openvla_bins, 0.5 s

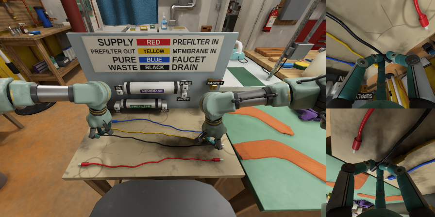R 235 155 572, 28 72 64, -10 -64 76, 7, tips 0 -23 146, 5 1 146, -6 2 147. L -289 110 579, -27 68 68, -29 62 -73, 6, tips 0 23 146, 3 0 146, -7 -1 148. Base. Head 0 41. Camera 526, 0 -75 -66

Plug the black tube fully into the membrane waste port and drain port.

128 117 118 128 128 128 26 128 125 129 130 128 131 125 130 131 128 128 128 128 128 128 28 128 128 128 128 128 128 128 128 128 128 128 128 128 128
